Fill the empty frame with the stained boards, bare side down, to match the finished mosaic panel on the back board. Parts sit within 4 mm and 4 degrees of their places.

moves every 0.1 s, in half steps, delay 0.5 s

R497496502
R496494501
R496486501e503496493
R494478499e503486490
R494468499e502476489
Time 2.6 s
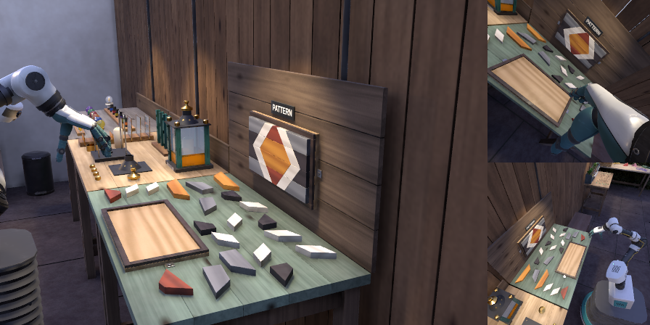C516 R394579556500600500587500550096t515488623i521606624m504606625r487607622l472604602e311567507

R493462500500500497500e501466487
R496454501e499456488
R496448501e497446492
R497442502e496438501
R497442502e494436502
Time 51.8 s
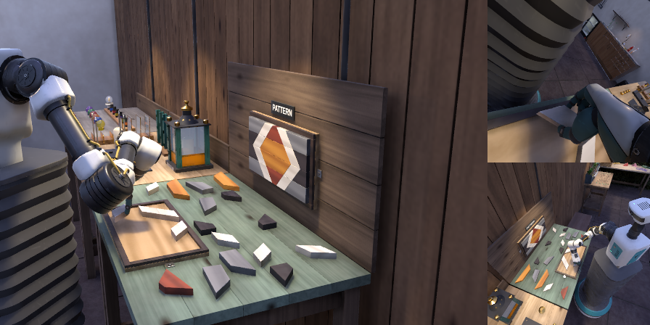C516 R399639610498600501407497537024t516519624i516570626m507545562r490543556l478542551e417589525

hold
hold
R501498502
hold
hold
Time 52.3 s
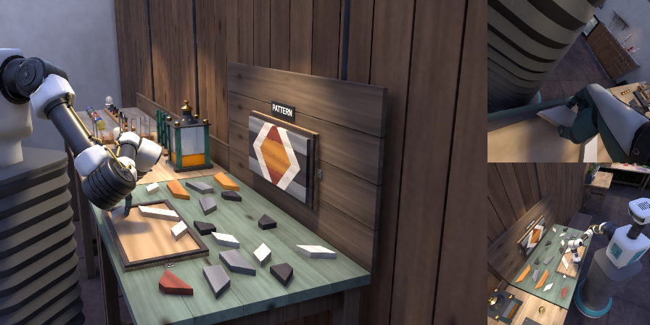C516 R399639610497600501407497537024t516519624i516570626m507545562r490543556l478542551e418589525

hold
R496502505502498499500
R496506508
R496508508
R498508504
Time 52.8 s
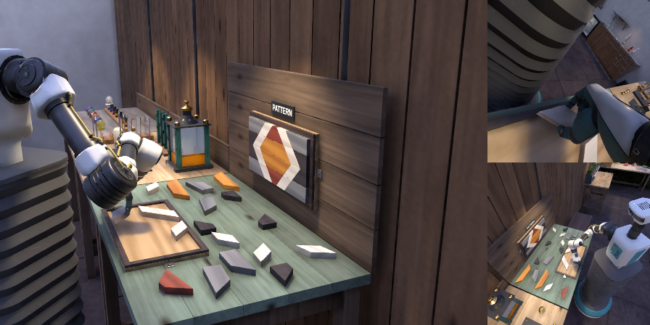C516 R399639610497600501407497537024t516519624i516570626m507545562r490543556l478542551e418588525

R500510503
R500514503
R500512503
R498510504
R500510503
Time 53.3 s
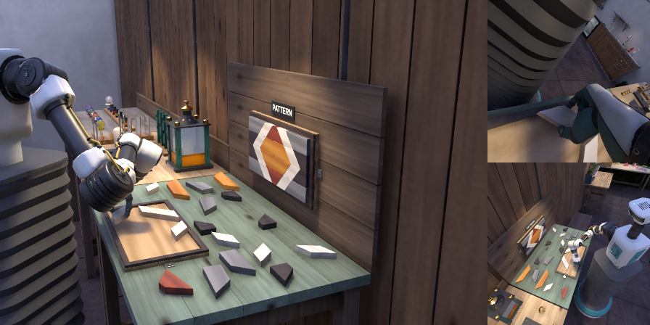C516 R399640611498600502407497536024t516519624i516570626m507545562r490543556l478542551e415591526

R500512503
R498510501
R497508502
hold
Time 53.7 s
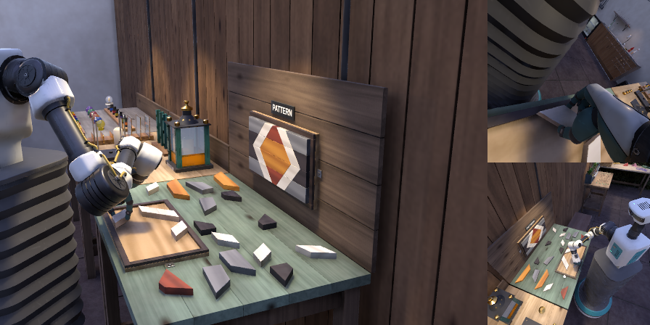C516 R399643611498600502407497536024t516519624i516570626m507545562r490543556l478542551e412594526

R497500502
hold
hold
Rt501512498i500488497
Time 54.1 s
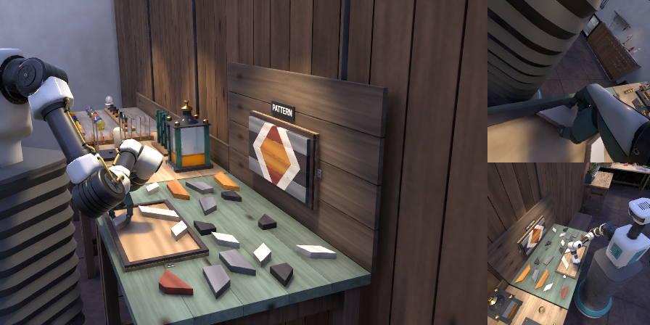C516 R399645611498600502407497536024t516519624i516570626m507545562r490543556l478542551e410596527

Rt500499500i500499500
R498496501t500498500i500502500
R498494501t500497500i501504500
R501484502t500492500i501512500m500499503r500499502l500499501
R508472504500502500500t500488499i500516499m500499506r500500504l501497503
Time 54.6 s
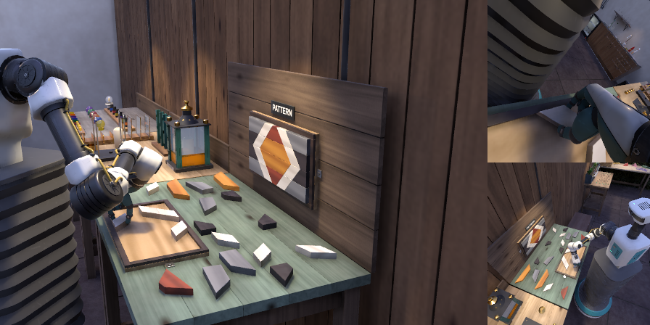C516 R399646611498600502407497536024t515519625i516570626m507545562r490543556l478542551e409596527

R525468507500506500500t500493500i500511500r500499504l500499504
R545474512500510500500i499504500m500500506r500497505l500499503
R569486514500516500500t500501500m500500506r500497504l501499506
R590492516500522500500m500499505r500499504
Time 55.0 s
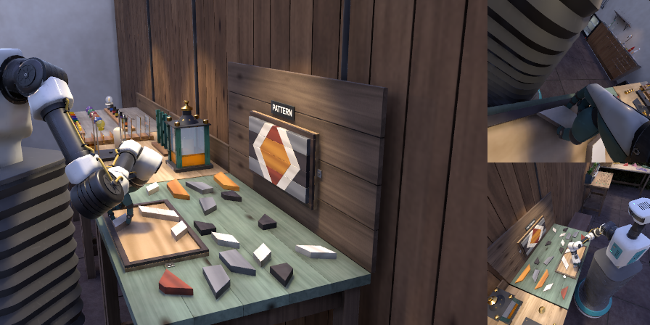C516 R399645611498600502407497536031t515514625i516576626m507545563r490543556l478542551e411595526

R604498514500528500500r500500502
R610498512500532500500r500500502
R612498508500536500500
R612498505500538500500
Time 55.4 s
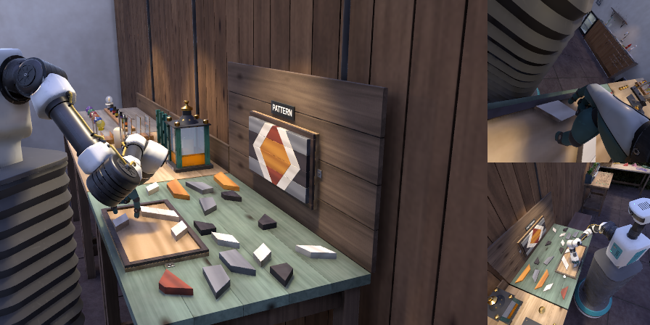C516 R408640612498600502409497542043t515507624i515586626m507544571r490540563l478539556e424583526

R612498501500542500500
R611498497502544499500
R610498492500546497500
R612498488499550498500
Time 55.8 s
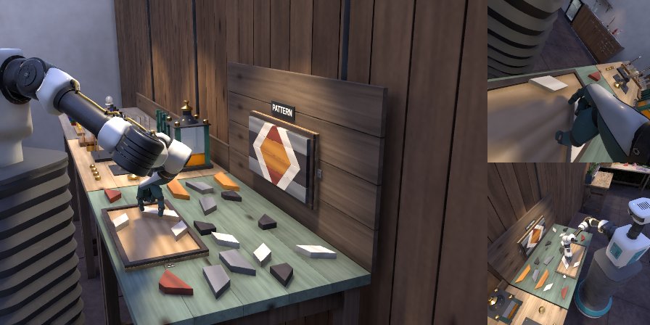C516 R429640614498600502420497560042t515508624i515586626m507543574r490540565l479539559e438565528

R610498485500554500500
R611498479500556500500
R607498475500560500500
R605496471500562500500
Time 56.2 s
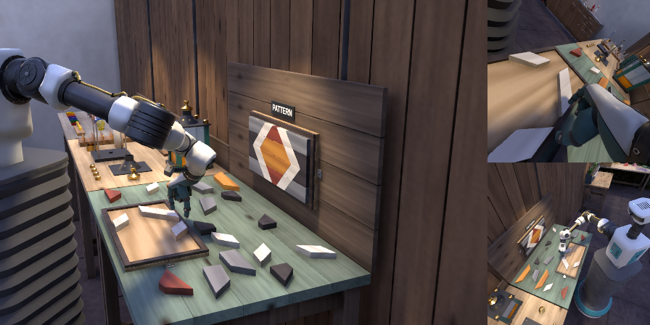C516 R452640613499600503442497581042t515508624i515586626m507543574r490540566l479539559e444552530

R603496468499564498500
R600496465499566498500
R594496462499564498500
R587496460500562500500
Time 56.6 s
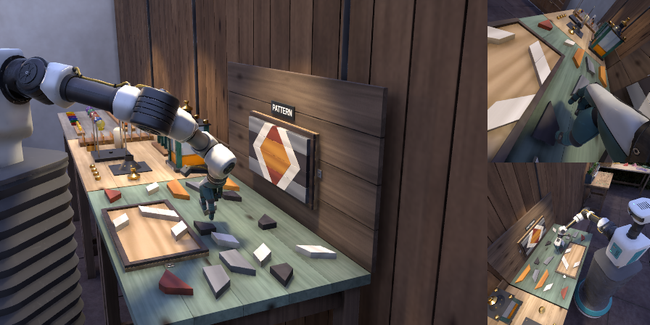C516 R474640610499600503477497597042t515508624i515586626m507543574r490540566l479539559e446546532

R578496461500562500500
R575496461499562498500
R568496461499558498500
R564498462499556498500
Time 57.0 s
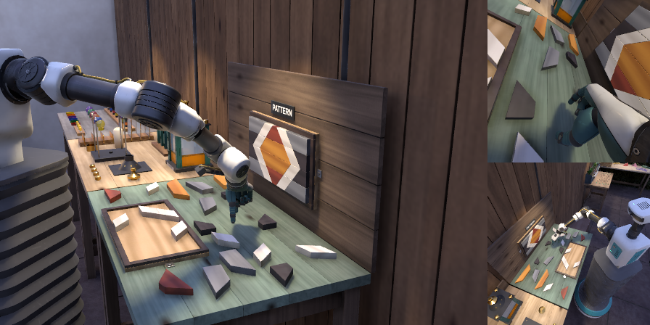C516 R495640603500600503521497598042t515508624i515586626m507543574r490540566l479539559e447543532

R551498468499548498500
R537498476499536498500
R519496486499522498500
hold
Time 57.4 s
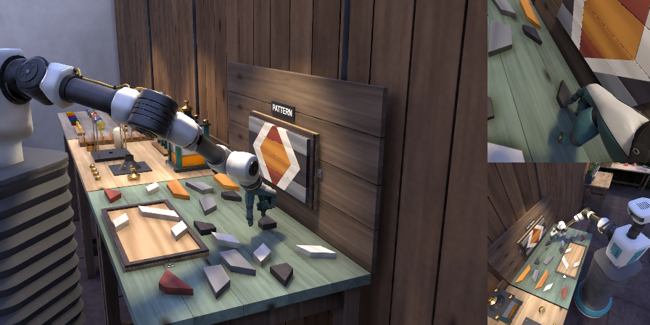C516 R511640595501600503558498581042t515508624i515586626m507543574r490540566l479539559e444551529

hold
hold
hold
hold
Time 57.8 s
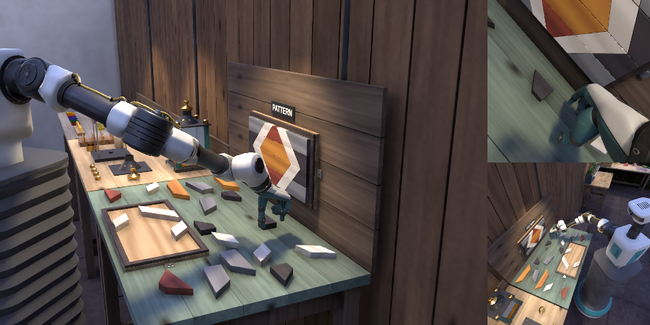C516 R520641590501600502577498563042t515508624i515586626m507543574r490540566l479539559e441559529

R494494499
R492492499
hold
hold
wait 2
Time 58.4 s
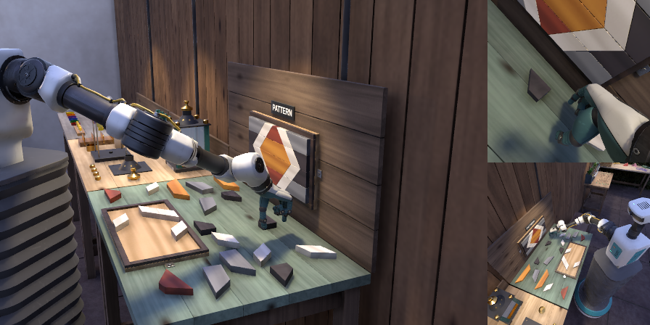C516 R520641589502600502578497563042t515508624i515586626m507543574r490540566l479539559e441559529

B497496500
B493490501
B489484501
B486479501
B483474501
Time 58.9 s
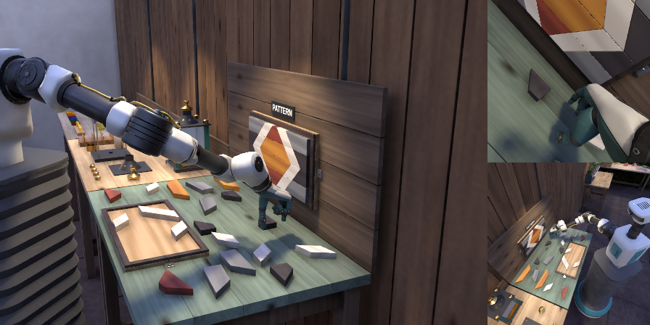C516 R520640589502600502578497563042t515508624i515586626m507543574r490540566l479539559e441558529

B481471502
B480470502
B481472502
B482474501
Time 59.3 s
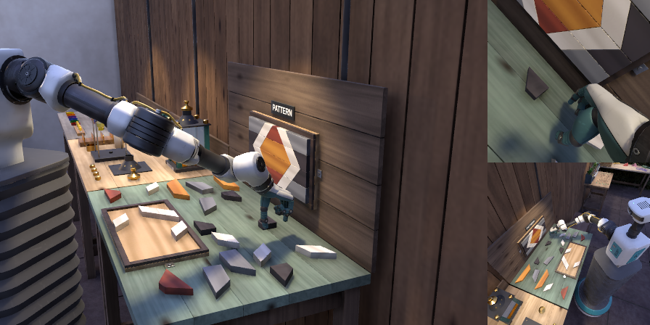C516 R523640585502600501578498563042t515508624i515586626m507543574r490540566l479539559e445558523

B485478501
B488483501
B493489501
B497495500
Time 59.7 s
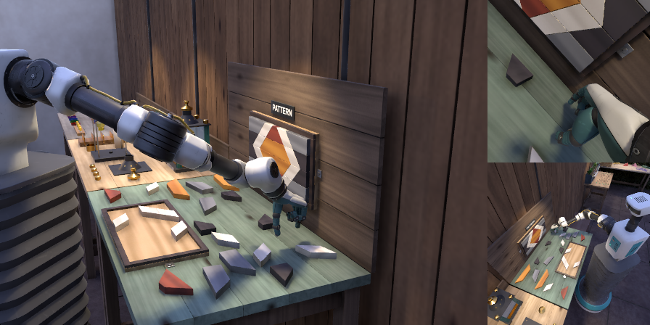C516 R532640574502600502577498563042t515508624i515586626m507543574r490540566l479539559e454558511

hold
hold
hold
hold
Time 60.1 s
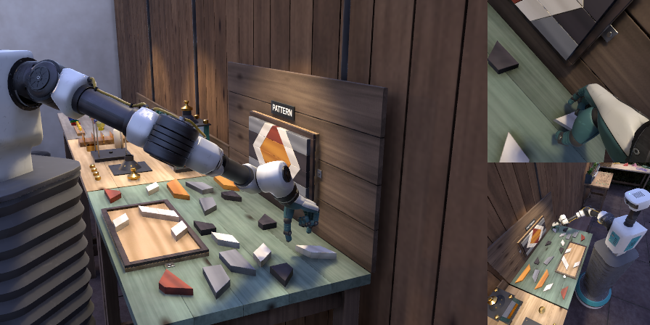C516 R537640565502600502577497564042t515508624i515586626m507543574r490540566l479539559e459558504

hold
hold
hold
hold
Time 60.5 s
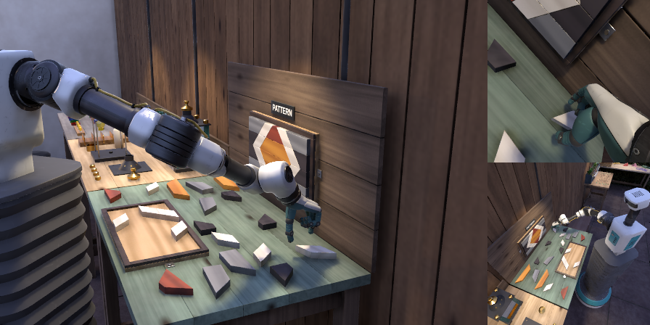C516 R537640566502600502577497564042t515508624i515586626m507543574r490540566l479539559e460558504

R505498496
R517504493
R532510487
R541510485
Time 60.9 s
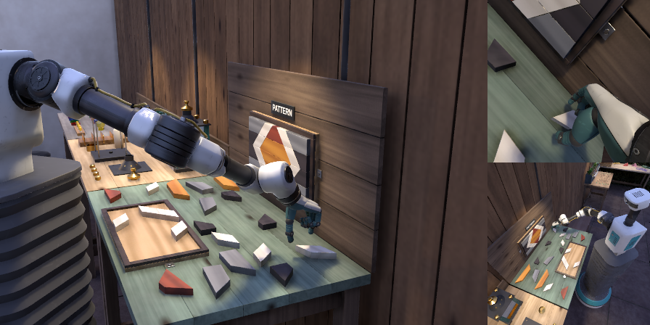C516 R538640565502600502577497563042t515508624i515586626m507543574r490540566l479539559e459558504

R537510486
R524510492
R509510496
R500510500
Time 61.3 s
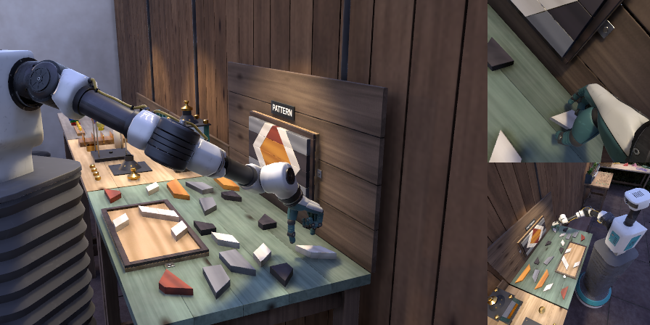C516 R540641564502600502577497563042t515508624i515586626m507543574r490540566l479539559e459563507

R494514499
R496516501
R496512501
R496502501
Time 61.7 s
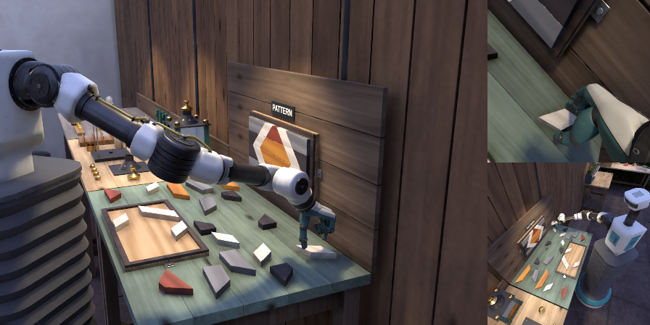C516 R547644562501600502577498564042t515508624i515586626m507543574r490540566l479539559e458570515

hold
hold
hold
R497496500t500505500i500497500
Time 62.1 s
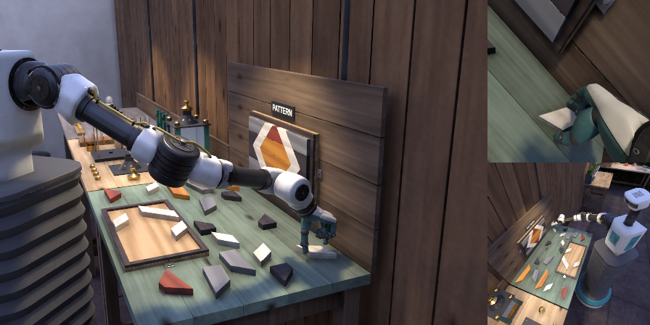C516 R548648562502600502577498564042t515508624i515586626m507543574r490540566l479539559e457573518

R497498500
R496500501t500505500i500497500
Rt500504500i500496500
Ri500496500
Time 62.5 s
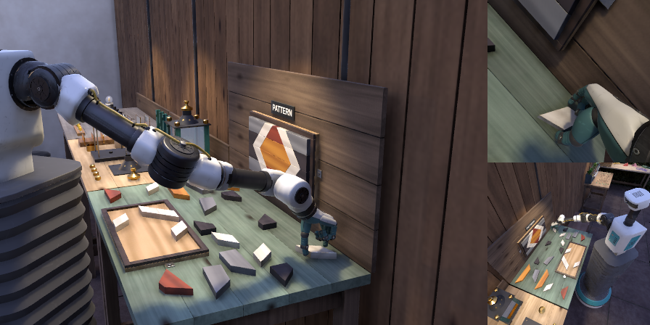C516 R548648562502600502577497564042t515508624i515586626m507543574r490540566l479539559e457573518

Rt500503500i500496500
Rt500503500i500495500
Rt500504500i500495500
Rt500499500i500499500
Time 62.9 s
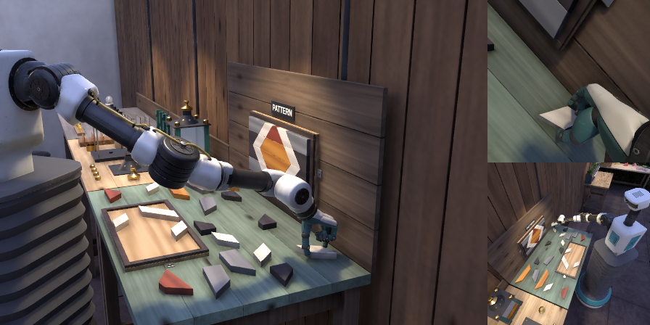C516 R548649562502600502577497563035t515513624i515582626m507543574r490540566l479539559e457574519

R496494501t501508499i501492498m500500499
R496486501t501516498i502484497m500500497r500500497l500500498
R496476501t501523495i502479495l501500497
R494462499t501522496i502480496m500500497r500500497
R494454499t501523495i502478495m500500497r500500497l501501497
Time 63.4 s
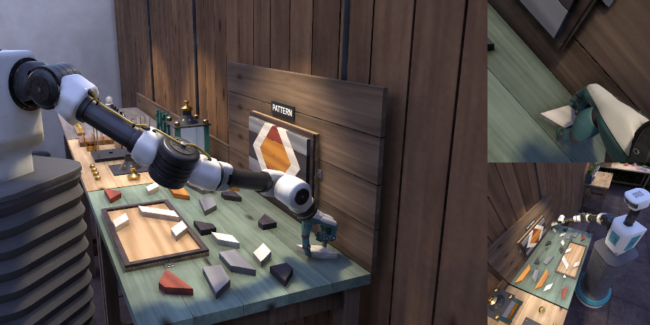C516 R548649562502600502577497563030t515516624i515577626m507543574r490540566l479539559e457574519

R492450506m500500497
R487454512500498500500t502522495m500500497r500500497l500500498
R473470527500494500500m500500497r500501497l500500498
R459486542500492500500
